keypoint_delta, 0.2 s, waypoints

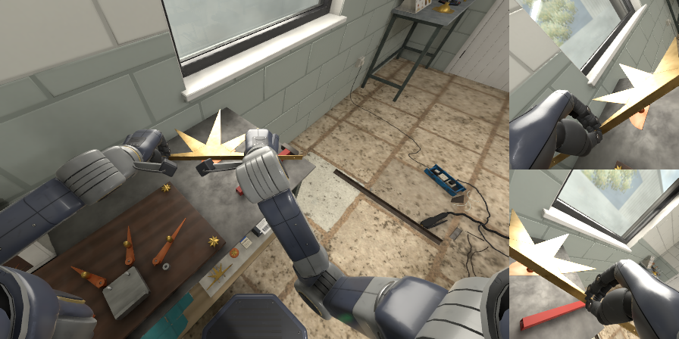R 0 424 364, 0 94 34, 0 -34 94, 0, tips 15 42 123, 24 52 125, 5 53 125, -10 43 56, -22 42 51. L -240 427 366, 0 94 34, 0 34 -94, 0, tips 14 -41 123, 20 -52 125, 5 -51 125, -10 -43 56, -22 -42 51. Base. Head 0 53. Camera 683, 0 80 60, 100 0 0

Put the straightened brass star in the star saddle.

R500499500500501500500501500t504528485i494479489m500486492r500500500l500500500 L500499500500500501500500501t505472486i500516492m499517489r500500500l501501501 B495495525
